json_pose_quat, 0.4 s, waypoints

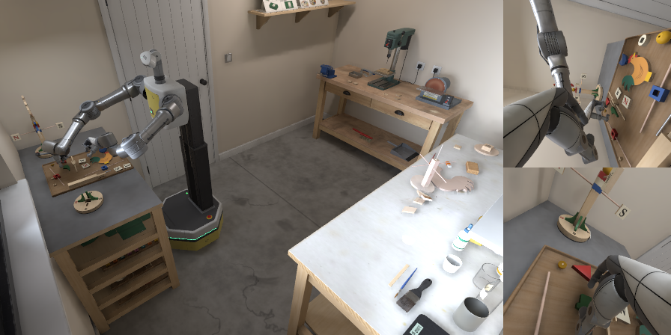R 732 -280 896, 0 0 -100, -35 -94 0, 23, tips 15 23 122, 17 79 124, 6 47 80, -11 43 71. L 592 -32 1058, 68 -23 -69, 9 97 -23, 10, tips 17 -32 122, 18 -70 124, 7 -47 80, -11 -43 71. Base. Camera 750 1804 2081, -50 -63 -59, -78 62 0
{"right": {"position": [0.732, -0.280, 0.896], "rotation": [0.001, -0.984, 0.176, -0.002], "gripper": 0.023, "thumb": [0.015, 0.023, 0.122], "index": [0.017, 0.079, 0.124], "middle": [0.006, 0.047, 0.080], "ring": [-0.011, 0.043, 0.071]}, "left": {"position": [0.592, -0.032, 1.058], "rotation": [0.370, -0.001, 0.921, -0.124], "gripper": 0.010, "thumb": [0.017, -0.032, 0.122], "index": [0.018, -0.070, 0.124], "middle": [0.007, -0.047, 0.080], "ring": [-0.011, -0.043, 0.071]}, "base": [0.000, 0.000, 0.000]}

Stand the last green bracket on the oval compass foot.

{"right": {"position": [0.732, -0.279, 0.871], "gripper": 0.024, "index": [0.016, 0.079, 0.124]}, "left": {"thumb": [0.016, -0.032, 0.122], "index": [0.018, -0.069, 0.124], "ring": [-0.011, -0.044, 0.070]}}
